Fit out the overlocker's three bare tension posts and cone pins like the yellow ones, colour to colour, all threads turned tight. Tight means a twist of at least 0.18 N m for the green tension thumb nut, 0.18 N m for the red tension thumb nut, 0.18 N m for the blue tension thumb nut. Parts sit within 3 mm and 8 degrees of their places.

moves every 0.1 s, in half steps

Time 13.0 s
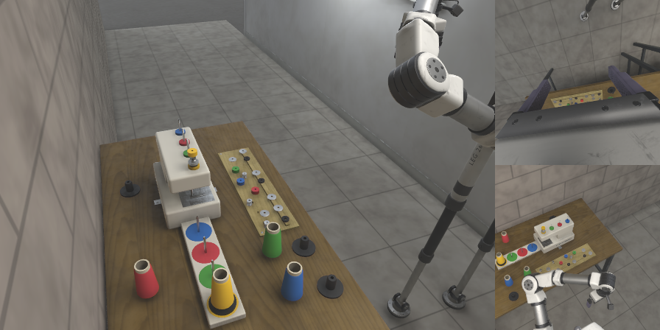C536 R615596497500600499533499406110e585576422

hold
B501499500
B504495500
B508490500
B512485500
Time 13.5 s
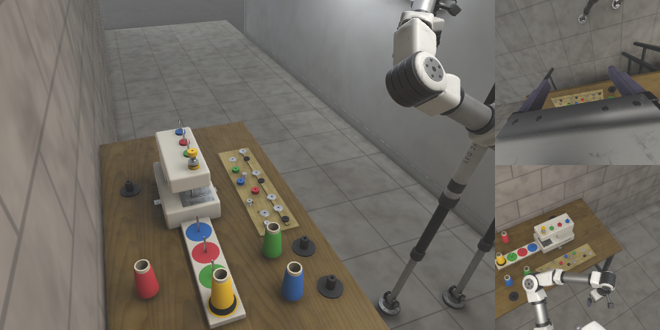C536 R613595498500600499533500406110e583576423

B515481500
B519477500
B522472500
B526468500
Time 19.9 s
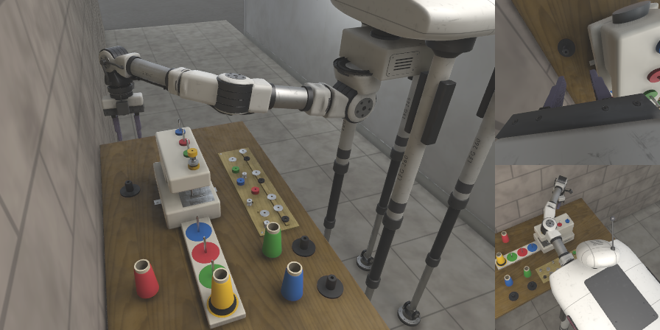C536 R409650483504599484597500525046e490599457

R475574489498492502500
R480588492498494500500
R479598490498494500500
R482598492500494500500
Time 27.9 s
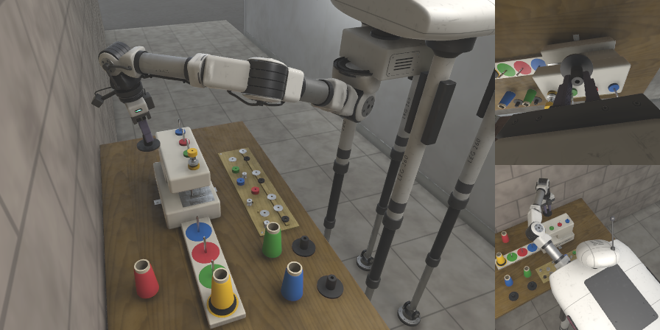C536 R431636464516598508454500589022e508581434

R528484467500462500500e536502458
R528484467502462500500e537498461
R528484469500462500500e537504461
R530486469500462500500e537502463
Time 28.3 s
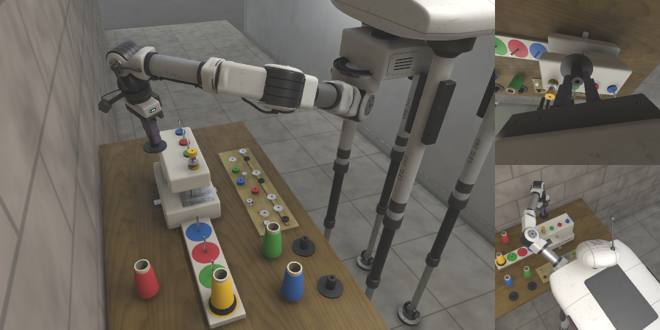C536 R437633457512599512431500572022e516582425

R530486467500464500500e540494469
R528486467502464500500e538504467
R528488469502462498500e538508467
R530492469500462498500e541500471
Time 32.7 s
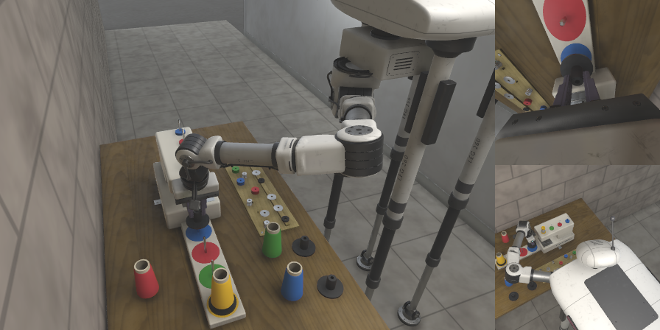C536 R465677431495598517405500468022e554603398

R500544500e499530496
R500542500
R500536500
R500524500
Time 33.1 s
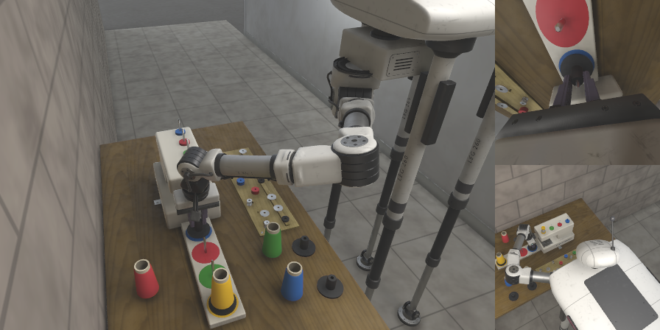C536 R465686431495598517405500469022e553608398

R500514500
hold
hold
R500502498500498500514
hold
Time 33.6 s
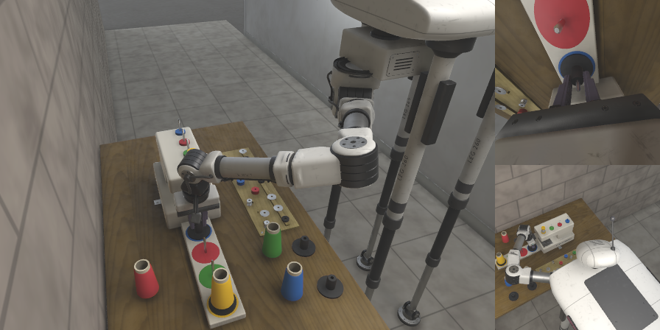C536 R465687431495598517405501468022e552609398

hold
hold
hold
hold
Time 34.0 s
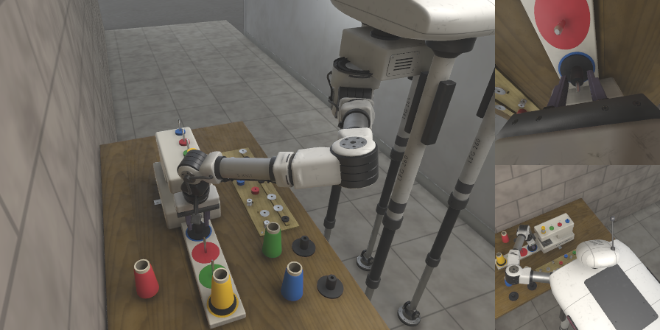C536 R465687431495598517405501468036e552609398

hold
hold
R500474502
R502448500
R512428491
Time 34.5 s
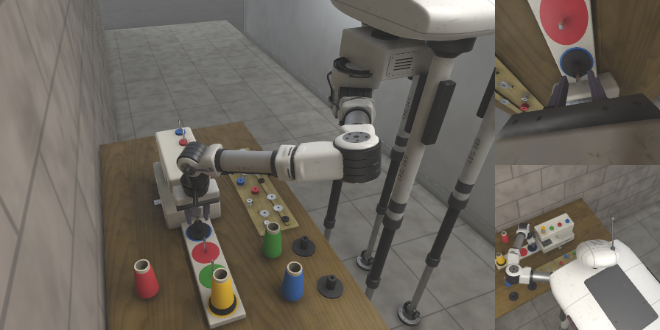C536 R465680430495598517405500468036e553606398

R528426478498502500527
R554446458496502499500
R577474439493500497500
R587490430493500497500
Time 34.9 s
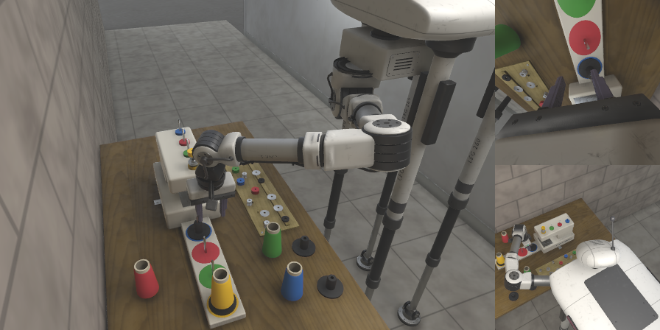C536 R478670420495599513405500468056e566599397

R589494430493500497500
R589496430493500497500
R589496430493500497500e586492510
R589494430493500495500e583496513
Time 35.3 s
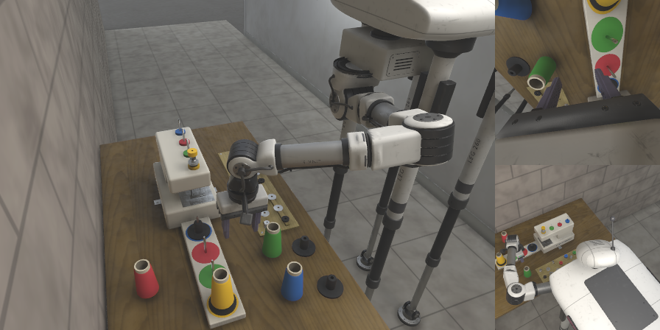C536 R497669405497600508405500468063e586596398

R589494430493498495500
R589494430493498497500
R587494430493500497500
R580494434493500497500
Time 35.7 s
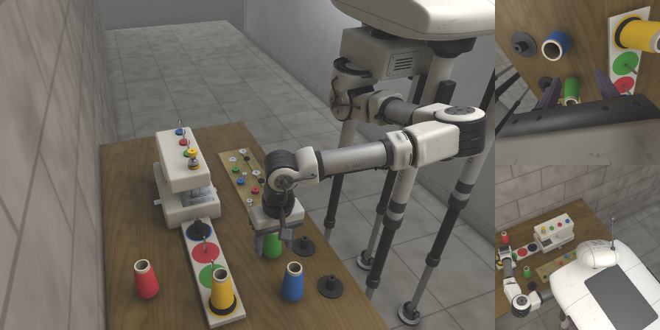C536 R516668390499600503405500468063e603595403

R571496442493500497500
R552496458495500497500
R533498474
R516500486498500498500
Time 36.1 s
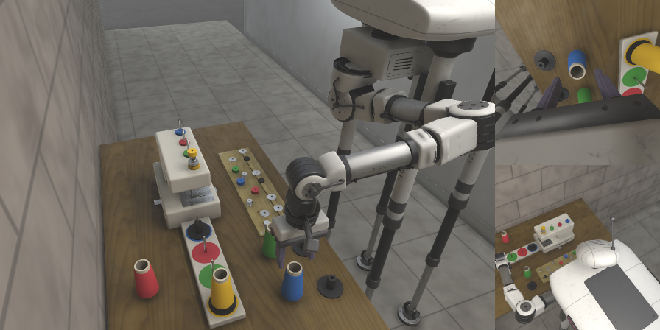C536 R526667382500600501405500467063e611594406

R505500495
hold
hold
hold
R498514500
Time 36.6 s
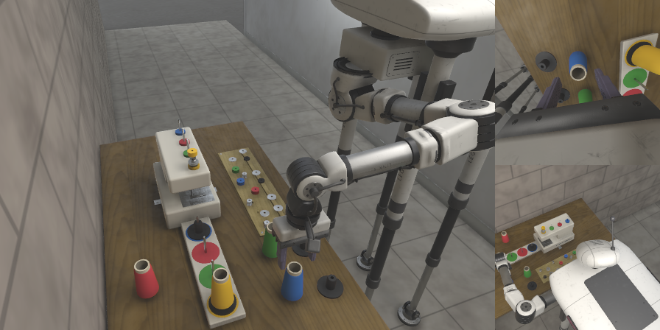C536 R526667382500600500405500467063e612593407

R498530500
R498538500
R498536500
R498528500
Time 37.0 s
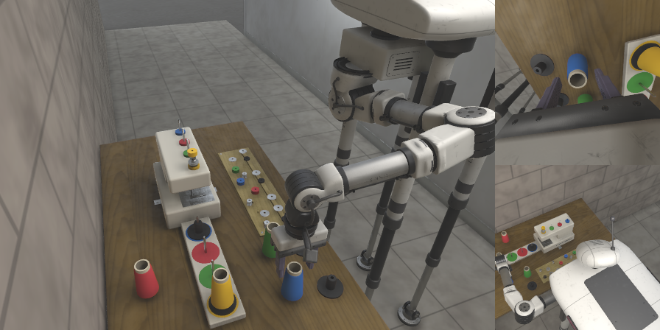C536 R526675382500600500405500467063e611597405

R500520502
R500510500
hold
R500500500
R500500500500500502475
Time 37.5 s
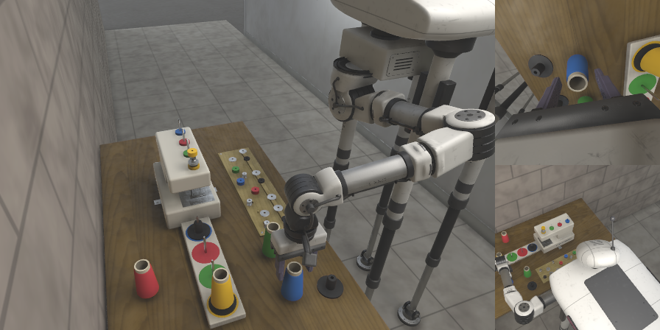C536 R526677382500600500405500467063e611598405

hold
hold
hold
hold
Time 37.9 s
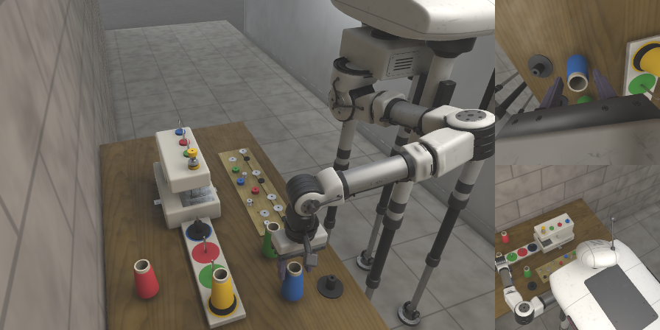C536 R526677382499600500405499467049e611598405

hold
hold
hold
R495482505
R483464514
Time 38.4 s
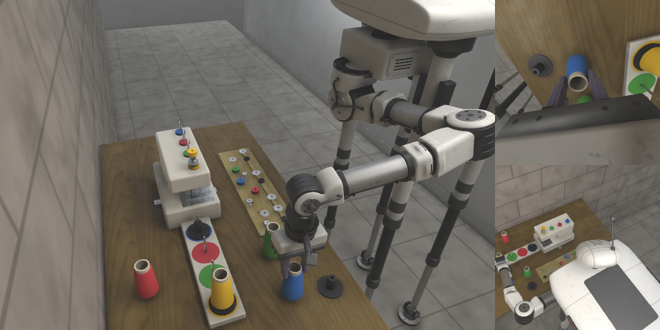C536 R526675382499600500405499467040e611598405

R458458534
R436462553
R421464562
R417466563e428484481
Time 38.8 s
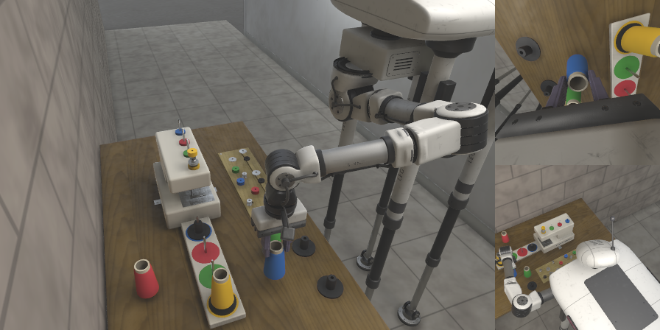C536 R513667392500600500405500467040e602592403

R417466563e425486483
R420466564e422484488
R418464565
R418464565
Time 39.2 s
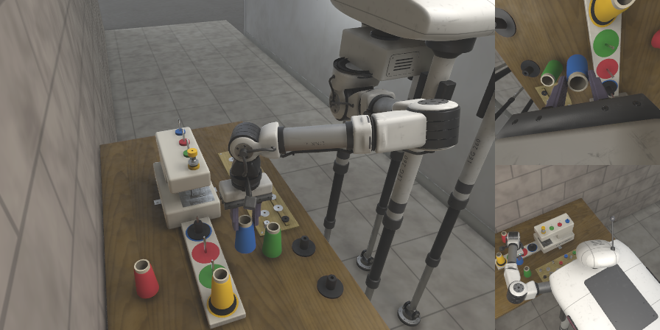C536 R495660406500600500405500467040e585589400

R418468565
R418474565e409506497
R416484565e407526495
R417494563e408522501
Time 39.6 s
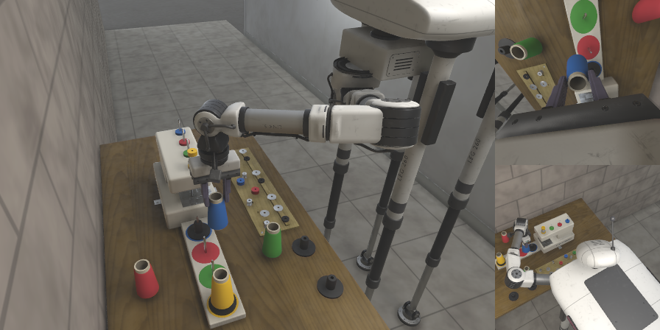C536 R478654420500600500405500467040e565589400

R430498556
R446500542
R467512526
R482524512
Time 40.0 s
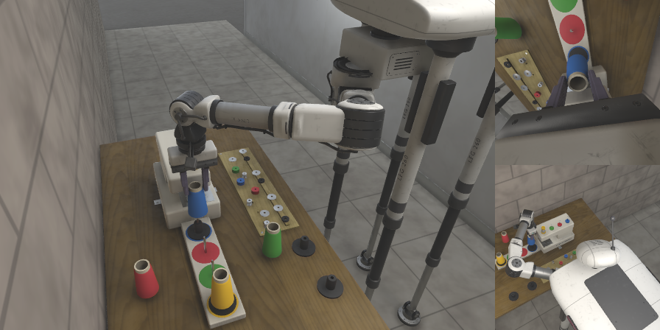C536 R465655429500600500405500467040e551590402

R495530505
R500528502502500500500
R500518500
hold
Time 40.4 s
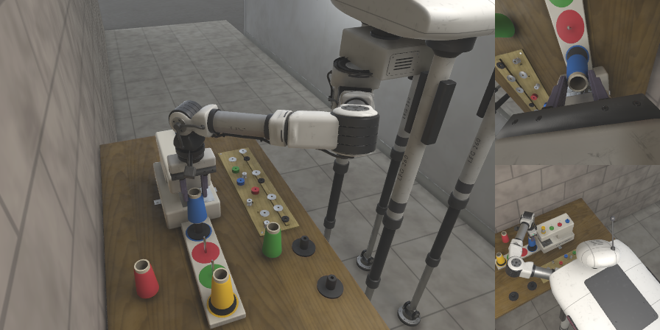C536 R465661430500600500405500467040e550593401

hold
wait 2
R502500500
R502502500
R500504500
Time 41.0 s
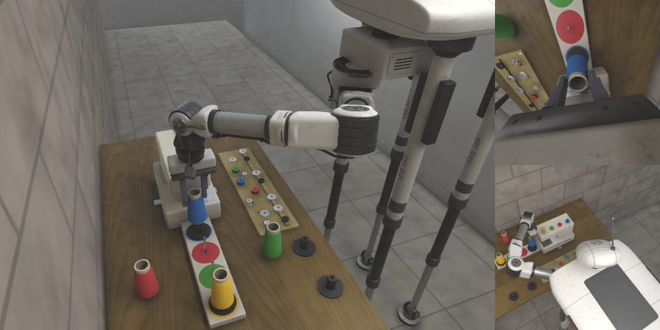C536 R465661430500600500405500467040e550593401

R500508500
R500510500
R500510500
R500510500
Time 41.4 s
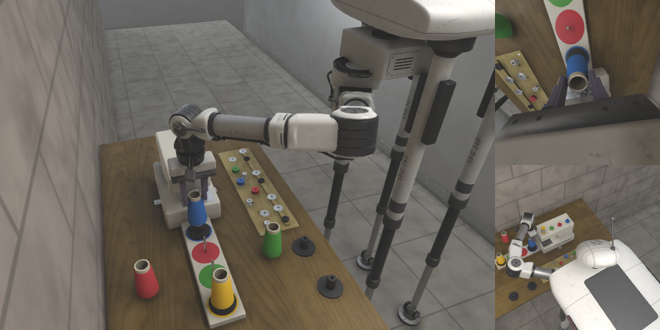C536 R465663429500600500405500467040e550594401

R500510500
R500510500
R500512500
R500512500
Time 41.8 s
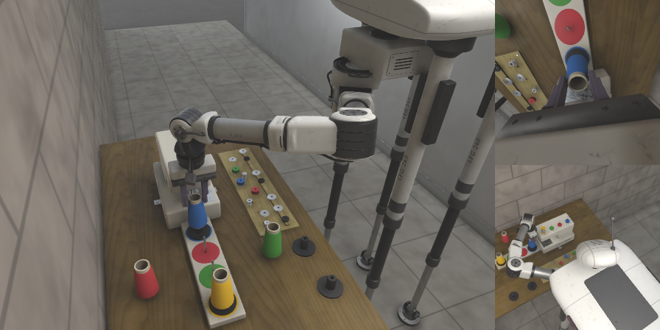C536 R465665429500600500405500467040e549595401

R500510500
R500510500
R500510502
R500510502
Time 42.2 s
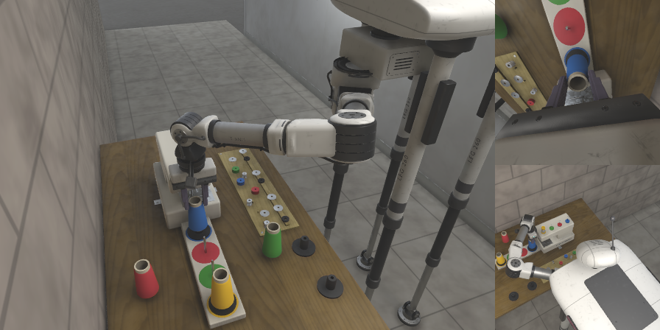C536 R465668430500600500405500467040e549597400

R500510500
R500510500
R500510500
R500508500
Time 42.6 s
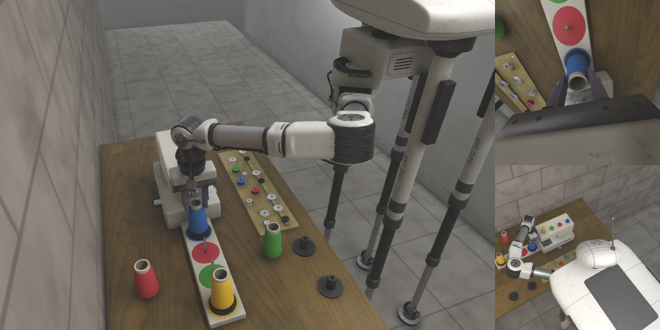C536 R465670430500600500405500467040e549598400

hold
hold
R500502500500500500513
hold
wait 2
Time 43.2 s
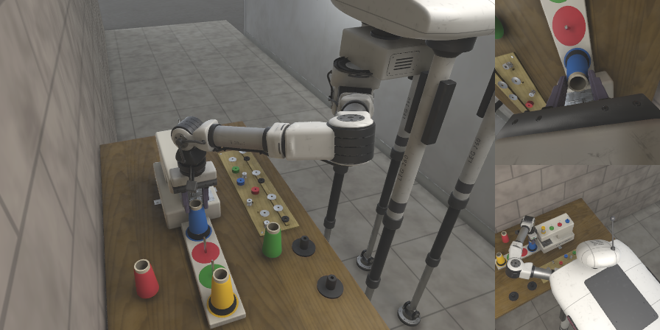C536 R465671430500600500405500467045e549598400

hold
hold
hold
hold
R500478500
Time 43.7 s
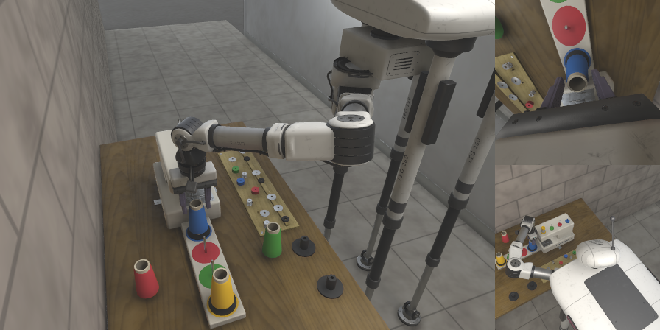C536 R465671430500600500405500467053e549598400

R506460499
R525460495
R547474492500500500494
R569488489
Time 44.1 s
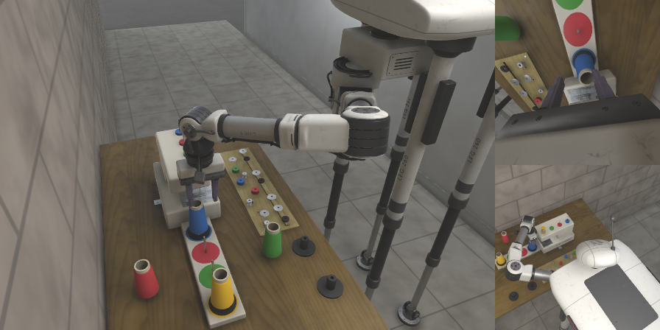C536 R472663428500600500405500468053e555594400

R585496488
R589502487e590500491
R589506487
R593510486
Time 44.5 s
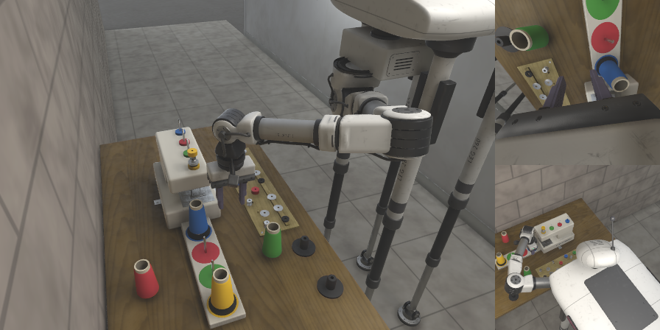C536 R491664426499600500405500467047e574593398

R599512485
R601512485
R601512485
R601514486500500498500
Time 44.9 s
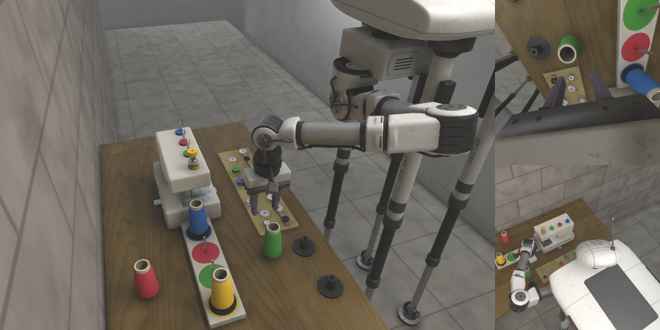C536 R513667422499600500405500467047e597593401

R601516486
R597526485e603518541
R589540485
R569554489
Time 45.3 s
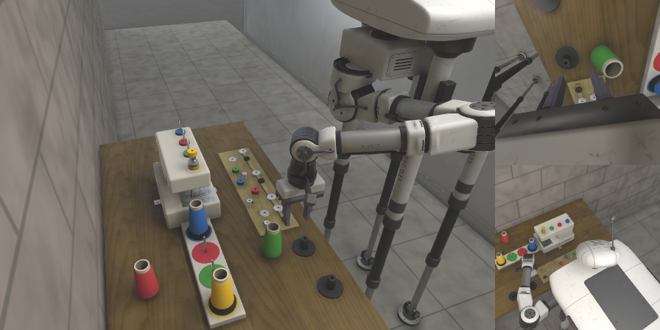C536 R533673420500600500405500467047e619596410

R547558492
R528548496
R514532499
R506516499
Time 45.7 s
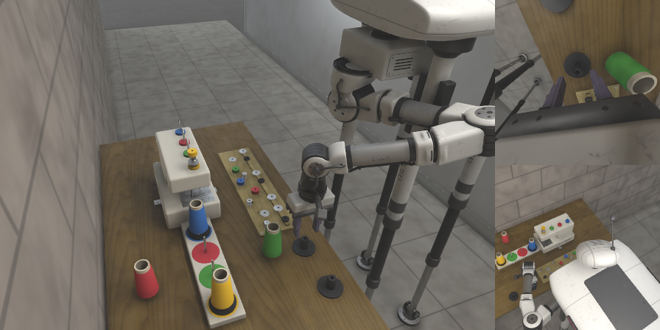C536 R538682419500600500405500468047e625600413

hold
hold
R500500500
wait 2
R500514500
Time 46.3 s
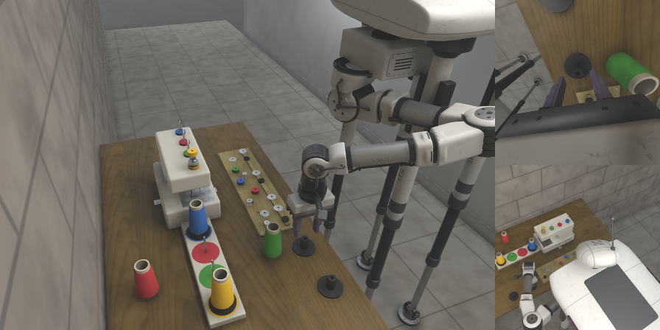C536 R538683419500600500405500467047e625601413

R498528502
R498534502
R500534500
R500526500
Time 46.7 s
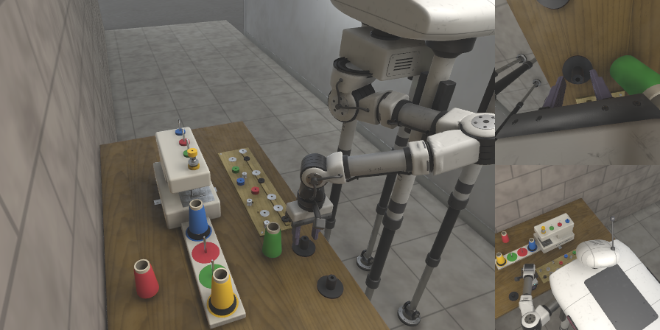C536 R538690419500600500405500467047e624604411

R500518500
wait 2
R500500500500500500460
R500500500500500500460
R500500500500500500460
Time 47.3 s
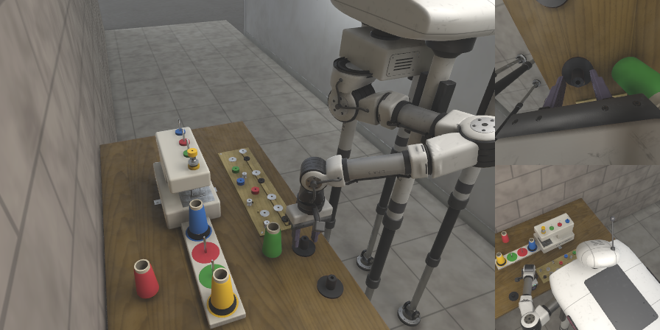C536 R538692419500600500405500467047e624606411

hold
hold
R500500500500500500466
hold
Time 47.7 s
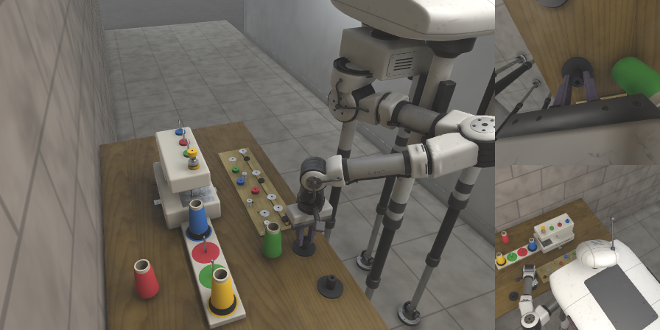C536 R538692419500600500405500467022e624606411

hold
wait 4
R498476500
R494448499
R485422499
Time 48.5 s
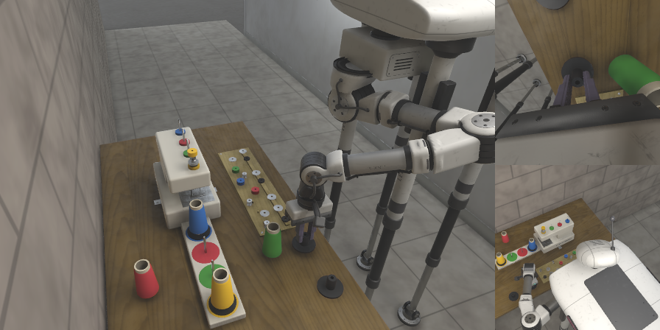C536 R538686419500600500405500467022e624602412

R479406496
R472406496500500500500e486460501
R471418498
R465444497
